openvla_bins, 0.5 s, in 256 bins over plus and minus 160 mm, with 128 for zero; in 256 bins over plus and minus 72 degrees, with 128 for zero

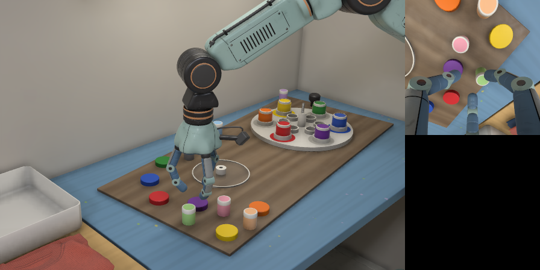R -10 107 1090, -1 91 40, -58 32 -75, 43, tips 0 -30 147, 26 15 147, -25 15 147. Base. Camera 628, 1 -91 -41

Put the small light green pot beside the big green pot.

121 135 118 128 128 128 78 128 128 128 128 128 128 128 128 128 128 128 128
